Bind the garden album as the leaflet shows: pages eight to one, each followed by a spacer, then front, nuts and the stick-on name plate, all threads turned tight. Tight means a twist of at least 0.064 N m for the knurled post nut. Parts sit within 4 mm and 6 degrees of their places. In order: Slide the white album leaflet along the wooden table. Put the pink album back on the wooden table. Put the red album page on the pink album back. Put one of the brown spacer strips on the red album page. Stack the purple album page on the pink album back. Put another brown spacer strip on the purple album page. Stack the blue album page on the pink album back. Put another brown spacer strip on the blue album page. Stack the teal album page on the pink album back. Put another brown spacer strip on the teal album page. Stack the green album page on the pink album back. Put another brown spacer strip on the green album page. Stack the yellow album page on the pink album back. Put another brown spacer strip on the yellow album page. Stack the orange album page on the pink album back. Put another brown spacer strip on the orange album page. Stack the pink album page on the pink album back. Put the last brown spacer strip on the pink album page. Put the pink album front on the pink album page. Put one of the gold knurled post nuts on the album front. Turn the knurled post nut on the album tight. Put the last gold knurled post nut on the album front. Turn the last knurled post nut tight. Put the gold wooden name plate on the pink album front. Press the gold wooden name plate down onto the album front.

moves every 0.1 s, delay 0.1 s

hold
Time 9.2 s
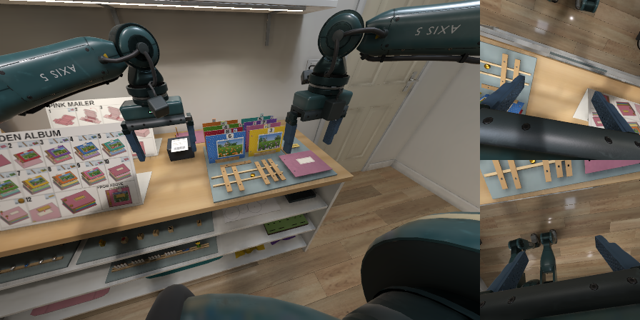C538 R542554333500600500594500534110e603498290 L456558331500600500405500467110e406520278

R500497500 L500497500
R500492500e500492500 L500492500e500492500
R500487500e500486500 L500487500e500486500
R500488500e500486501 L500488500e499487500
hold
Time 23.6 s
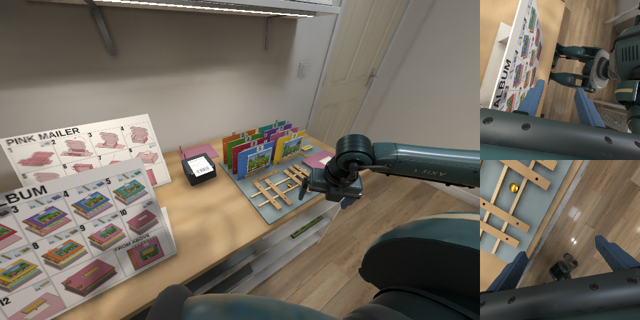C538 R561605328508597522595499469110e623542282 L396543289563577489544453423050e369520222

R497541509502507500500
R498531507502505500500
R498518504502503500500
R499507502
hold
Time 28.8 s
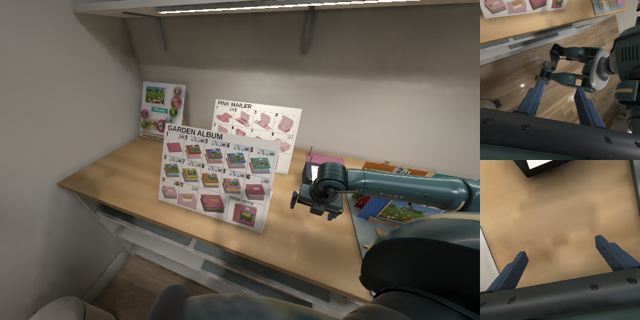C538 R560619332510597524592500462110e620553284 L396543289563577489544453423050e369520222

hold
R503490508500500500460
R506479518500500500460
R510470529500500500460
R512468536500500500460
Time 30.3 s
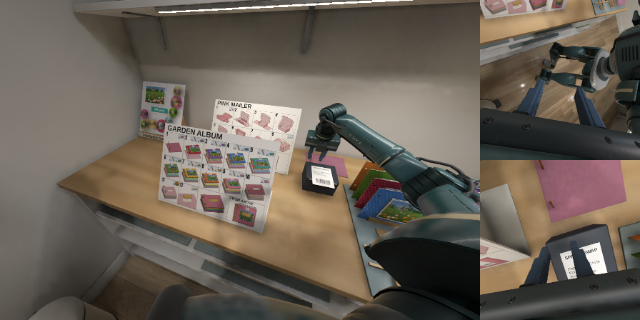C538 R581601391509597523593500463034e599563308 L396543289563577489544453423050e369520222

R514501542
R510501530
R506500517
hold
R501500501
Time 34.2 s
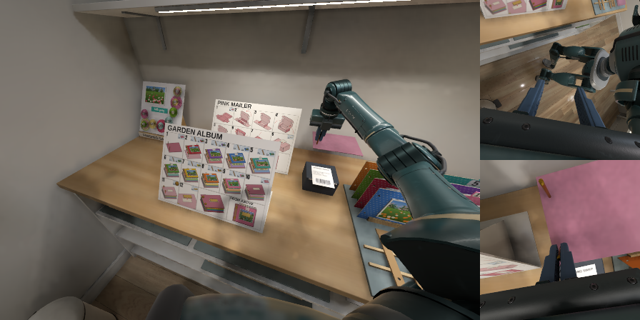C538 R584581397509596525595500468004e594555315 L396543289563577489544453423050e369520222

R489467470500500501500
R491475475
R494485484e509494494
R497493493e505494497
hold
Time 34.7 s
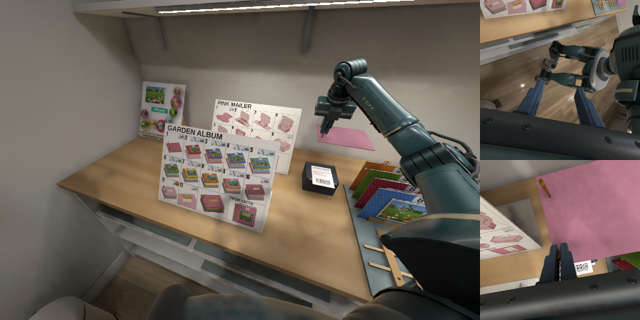C538 R580570387508597525595500468004e600552311 L396543289563577489544453423050e369520222

hold
hold
B499498496
R500500500500500499500 B495493483
B491485465
B486477449
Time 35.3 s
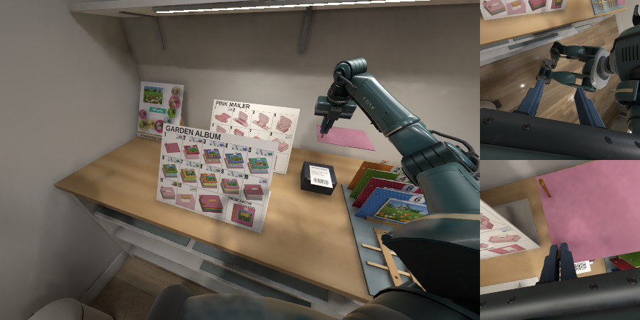C538 R580570387509597524595500468004e603552309 L396543289564576489544453423050e371520224

B483471438
B481469433
B481470433
B483473440
B487478452
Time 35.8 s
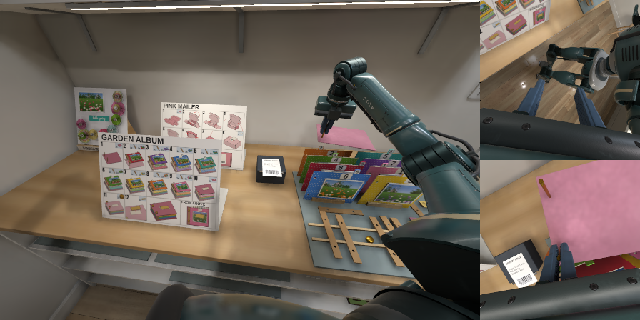C538 R580570387508597525595500468004e603552308 L396543289563577489544453423050e370520225

B492486468
B497494486
hold
hold
hold
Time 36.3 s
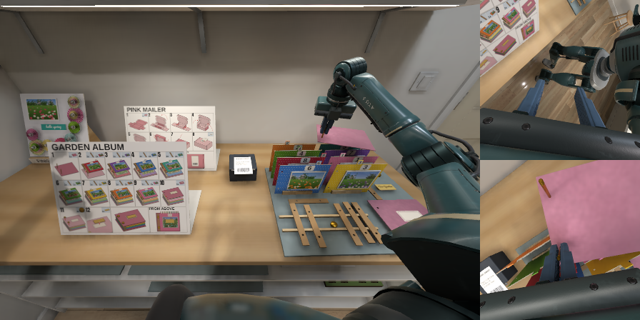C538 R580570387508597525595500468004e600552311 L396543289563577489544453423050e369520222

hold
hold
hold
R490499492500499500500e506497495
R479499483500498500500e507497495
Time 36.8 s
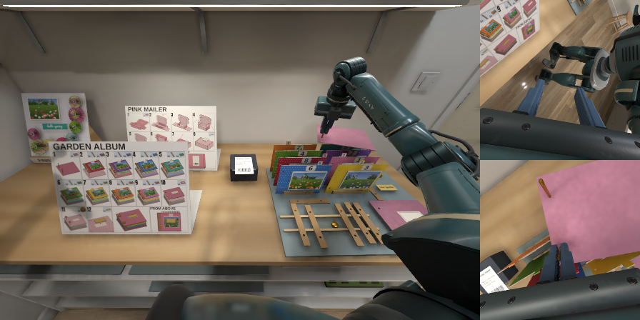C538 R580570387508597525595500468004e600552311 L396543289563577489544453423050e369520222

R468499474500497499500e509496493
R461500469500497500500e508495494
R458499466500496500500e506492496
R457499465500496500500e502492499
R457500465500496500500e500492501
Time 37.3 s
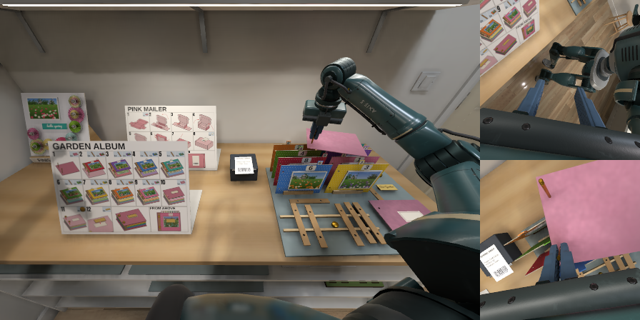C538 R561570372507596526596500473004e604548308 L396543289563577489544453423050e369520222

R457500465499497500500e497491504
R456499465499497500500e491490509
R455498466500496500500e490486510
R456499466500496500500e487486512
R457499465500497501500e483484513 Le500500501
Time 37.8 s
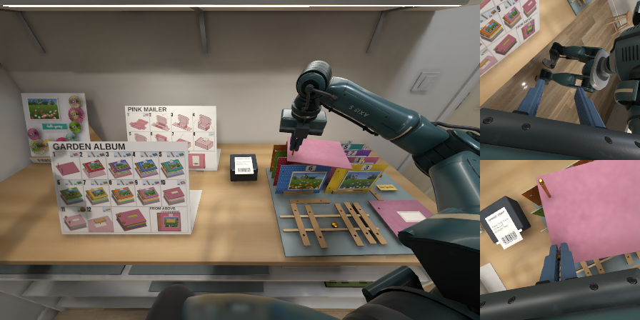C538 R538571353506596526598499479004e599543312 L396543289563577489544453423050e369520222

R457500465500497500500e479482515 Le500502500
R456499466500496500500e475480516
R456500465500496500500e471478516
R457502465500496500500e468477515
R458508466500496500500e464483515
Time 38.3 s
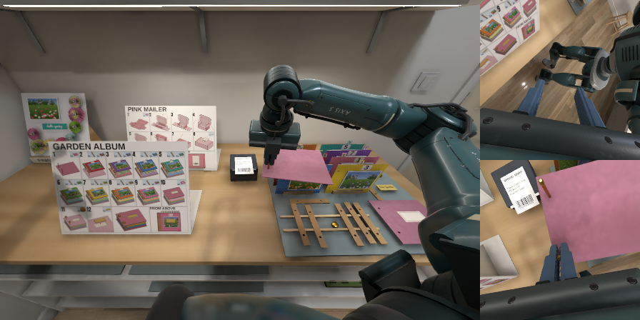C538 R516570335504596526599500485004e585531320 L396543289563577489544453423050e369520222

R459515468499496500500
R463525470499496500500
R467533473500496500500
R472541477500497500500
R475544480500497500500
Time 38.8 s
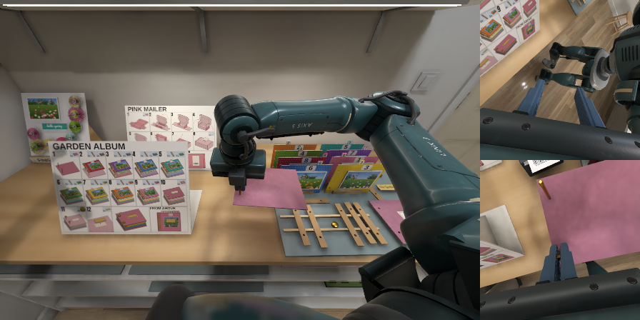C538 R497582320503597526600499492004e565534327 L396543289563577489544453423050e369520222

R477546481500496500500
R478546481500496501500
R480546483500497501500
R483545486501497500500
R490538491
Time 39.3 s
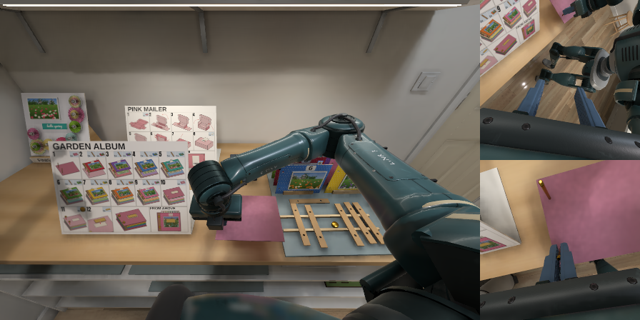C538 R485607310501597526600500498004e551548329 L396543289563577489544453423050e369520222

R496529496
R499515499
R500505499
hold
hold
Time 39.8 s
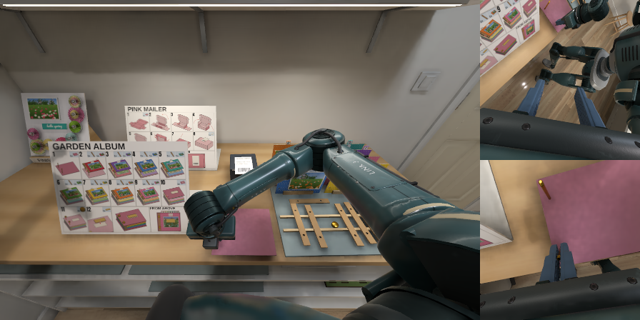C538 R483617308500597526600500499004e549552328 L396543289563577489544453423050e369520222

R500500501
R500501501
R500503501
R500504500
R500504500
R500505500
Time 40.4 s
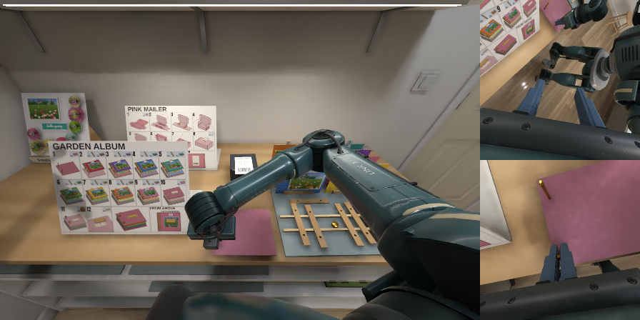C538 R483618309500597526600500499004e549553328 L396543289563577489544453423050e369520222

R500505500
R500505500
R500505500
R500499500
hold
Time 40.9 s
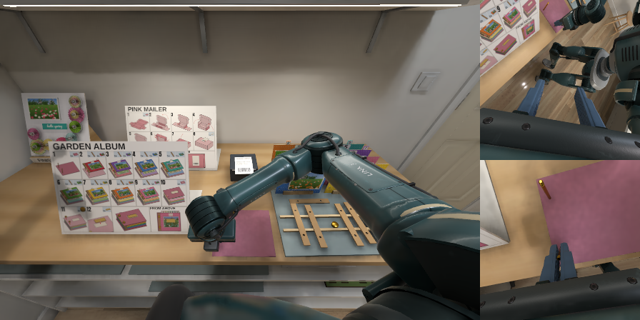C538 R483620309500596527600500499004e549554328 L396543289563577489544453423050e369520222

hold
hold
hold
hold
R500500500500500500522
hold
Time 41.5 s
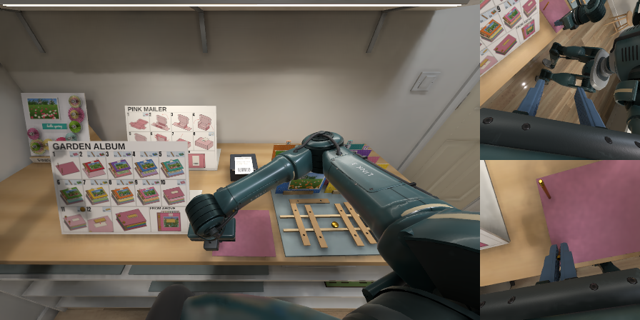C538 R483620309500597526600500499007e549554328 L396543289563577489544453423050e369520222

hold
hold
hold
hold
R500494499
R500481498
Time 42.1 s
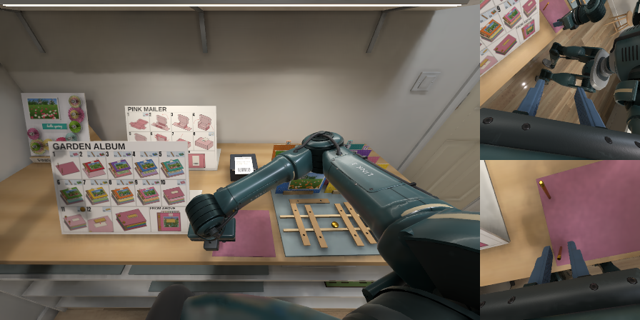C538 R483620309500597526600500499026e549554328 L396543289563577489544453423050e369520222

R502468499499502500500
R509459504499506501500
R519459512498511502500
R530466522498517502500
R537473529497522502500
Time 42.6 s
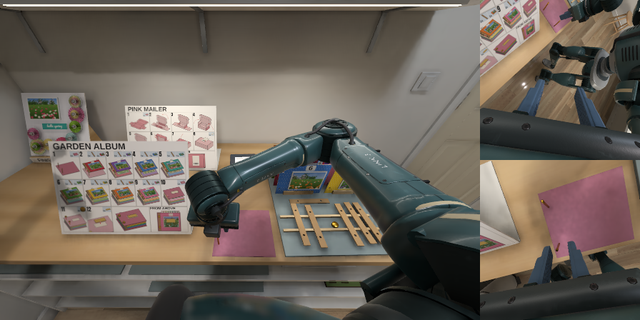C538 R487604310501597525600502491026e555546329 L396543289563577489544453423050e369520222

R540476531497524503500
R541478532497524503500
R541479532497524503500
R540480532497524502500
R541482532497523502500
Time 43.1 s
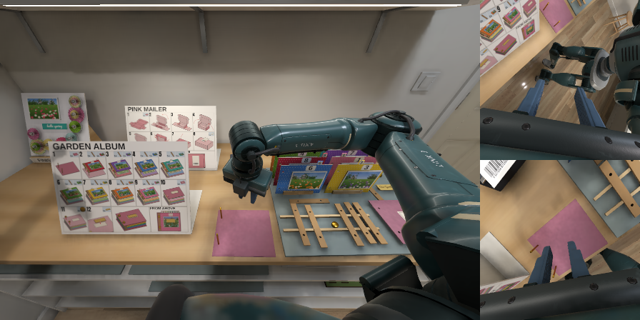C538 R509590328504598517585505447026e584540322 L396543289563577489544453423050e369520222

R542484533497524503500
R542486534497524503500
R542489534497524503500
R542490534497524503500
R543492533497524502500e518497486
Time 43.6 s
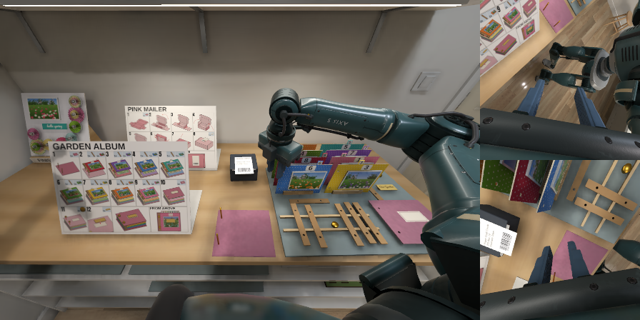C538 R529583343505599510558505419026e597539314 L396543289563577489544453423050e369520222

R543493534497524502500e513495489
R542495534497523503500
R541496533497523503500
R537496530498521502500
R529497524498517501500
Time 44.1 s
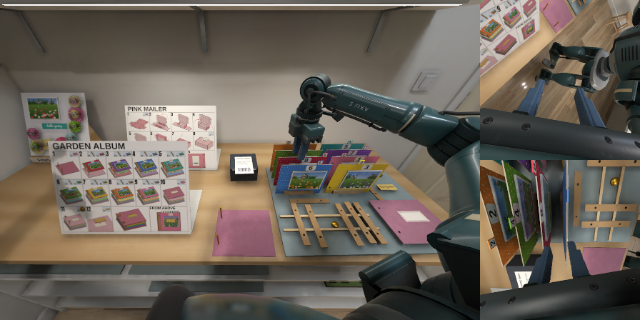C538 R553579362501600501514501401026e604538308 L396542289563577489544453423050e369520222

R519498515499511501500
R509500507
hold
hold
R499500500
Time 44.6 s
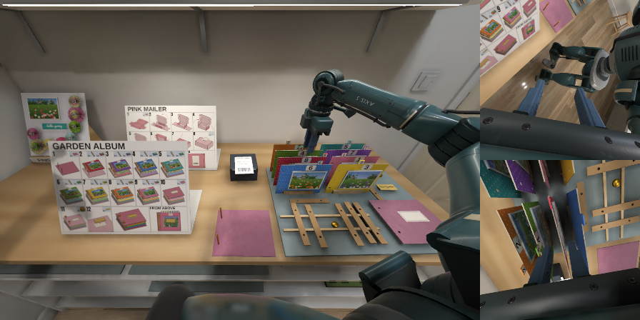C538 R560578368500600500501500400026e604538308 L396542289563577489544453423050e369520222

hold
hold
R499500500
hold
hold
hold
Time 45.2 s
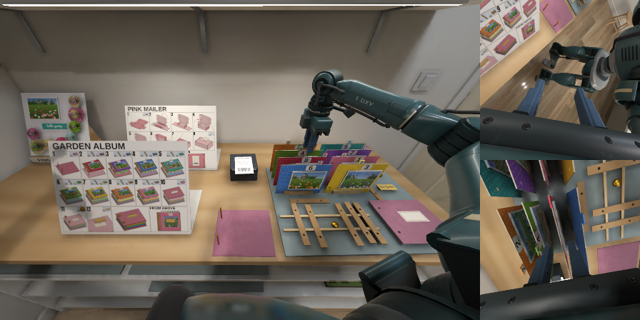C538 R560578368500600500501500400026e603538309 L396542289563577489544453423050e369520222

R500507501
R500516501
R501523501
R501525502500499500500
R501522502
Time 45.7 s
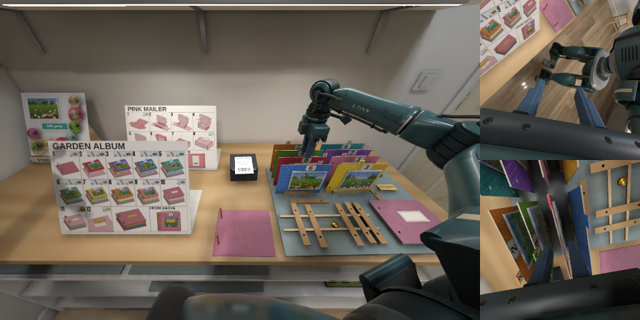C538 R560587369500600500502500400026e604540308 L396542289563577489544453423050e369520222

R501517501
R500510500
hold
hold
hold
R500500500500500500474 L500500500500500500540
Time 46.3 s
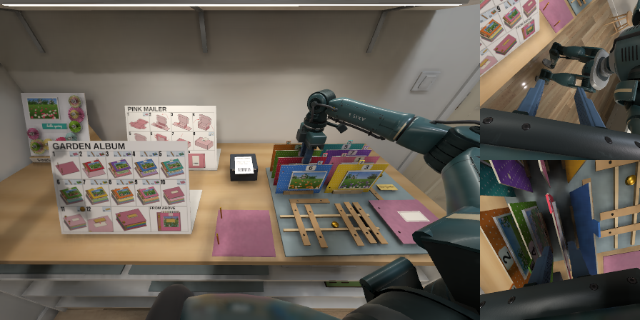C538 R560591369500600500502500400026e604542308 L396542289563577489544453423050e369520222

L500500500500500500540
L500500500500500500540
L500500500500500500540
L500500500500500500540
L500500500500500500532
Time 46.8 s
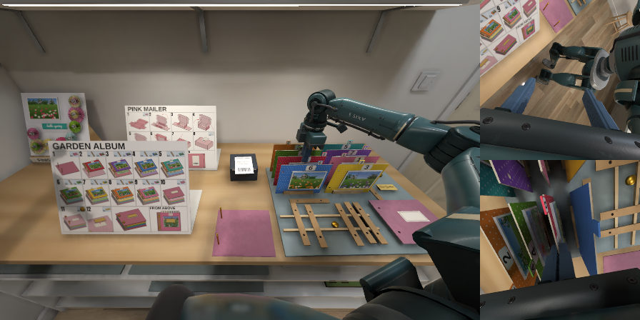C538 R560591369500600500502500400001e604542308 L396542289563577489544453423087e369520222

hold
hold
hold
hold
R500494500 L506500504499498499500
R500483500 L516501510497493498500
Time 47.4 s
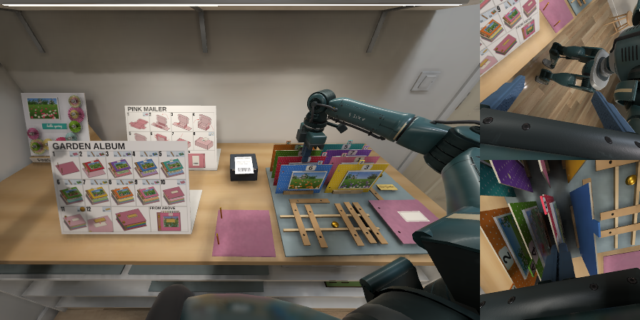C538 R560591369500600500502500400001e604542308 L396542289563577489544453423110e369520222

R499469501 L528503518496488496500
R499459501 L538503524494484495500
R494453500 L543503528493482494500e503495510
R486451499 L546503530493481493500e503495511
R479451499 L546504531493480493500e504494512
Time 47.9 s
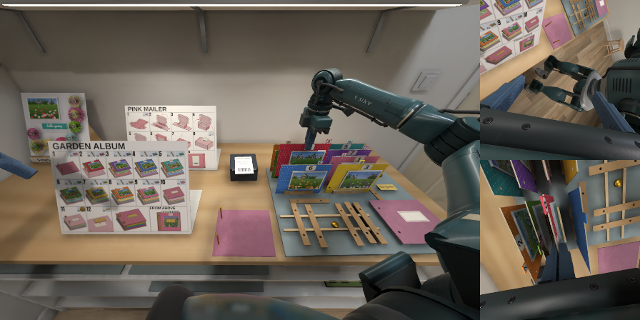C538 R558573369500600500502500400001e600535311 L414544300571571499557442441110e370519227

R476452500e480474511 L546504531493480493500
R475453499e479467509 L546504531493480494500
R474453497500502501500e479464506 L546504530493480493500
R468463490497508503500e480465503 L546504530493480493500
R461479480492519505500e484471499 L545504531493480493500
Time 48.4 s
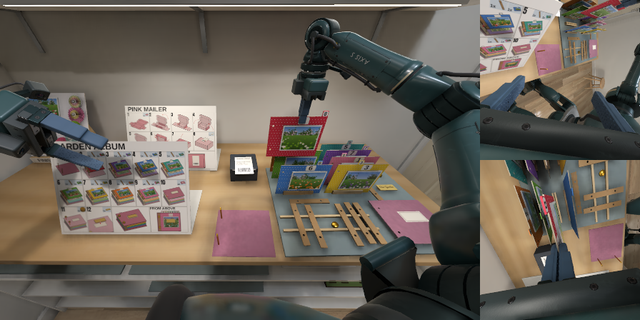C538 R545548368499600499500499400001e590520315 L438546316576563516565429472110e374515236

R455491472488527508500e489480499 L545503532493480494500
R453497469487530509500e494492500 L545504531493480494500
R452499469487530510500e497499501 L545504531493481493500
R451500469486530510500e498501501 L543504530493481493500
R451499469486531510500 L537503527494483495500
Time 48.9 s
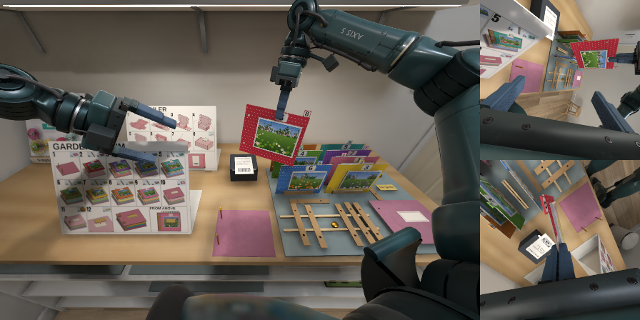C538 R522544353480597483456476414001e586514315 L462549331574558534560420505110e384507250

R452498469486531510500 L529502520496486496500
R452498470487531510500 L518502513498491497500
R453498471487530510500 L508501506
R458498475488526509500 L501500502500499500500
R468498481490520507500
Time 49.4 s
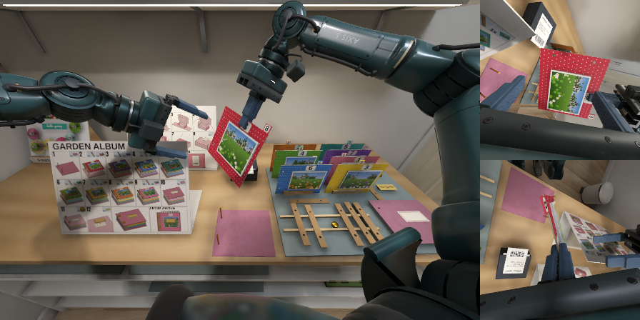C538 R497543338454586479425450457001e587515315 L472550339571556543554418519110e391502255

R479499488494513505500
R490499494
hold
R500500500500500500500
hold
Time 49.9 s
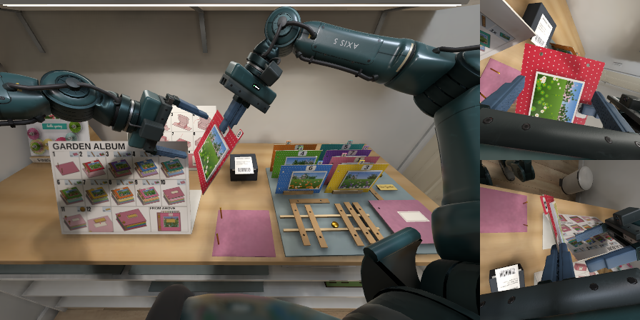C538 R490543333446582481423443473001e587515315 L472550339570557543554418519110e391502255

hold
hold
hold
R501500500
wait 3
B499498498
B497491492
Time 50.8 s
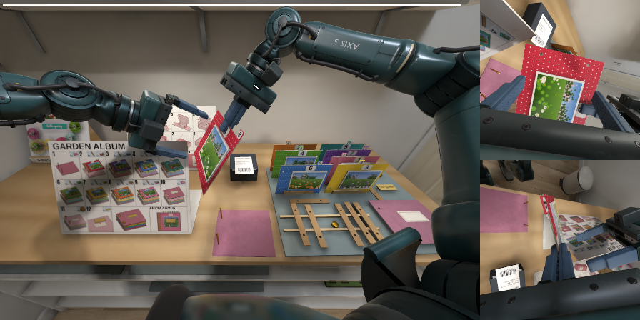C538 R490543333446582481423443472001e587515315 L472550339570557543554418519110e391502255

B494483485
B492476479
B491473477
B491475478
L500500500 B493481483
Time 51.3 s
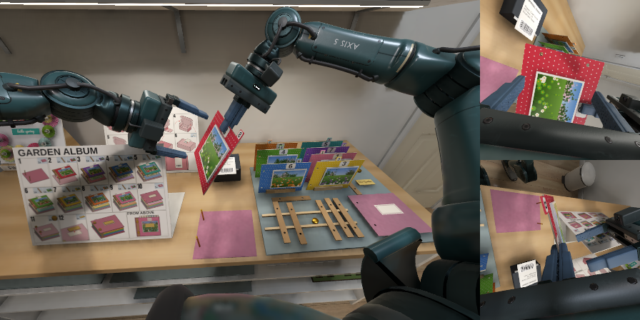C538 R490543333446582481423443473001e587515315 L472550339570557543554418519110e390502255

B497490491
R498500500
hold
hold
hold
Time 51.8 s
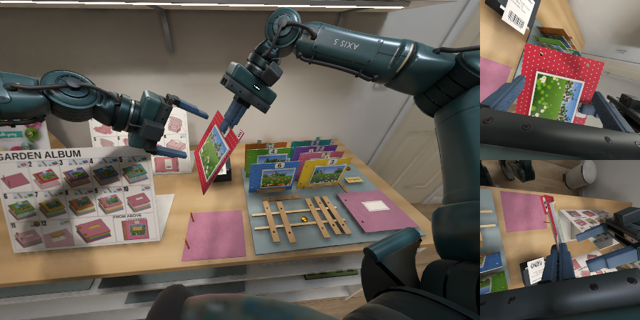C538 R490543333446582481423443472001e587515315 L472550339570557543554418519110e391502255

hold
hold
L508506504
L517512509500501499500
L518514510
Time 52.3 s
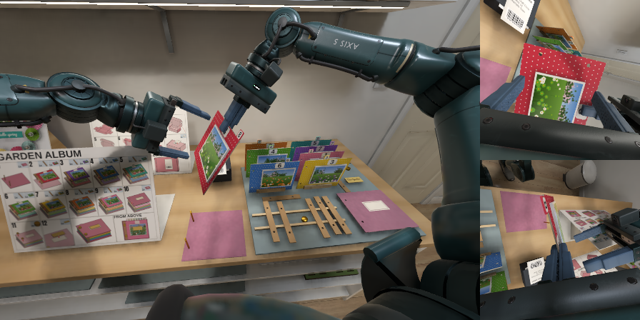C538 R490543333446582481423443472001e587515315 L476552340571556543554418519110e393503259

L513511507
L507505503501500500500
hold
L501500500
hold
L501500500500500500460
L501500500500500500460
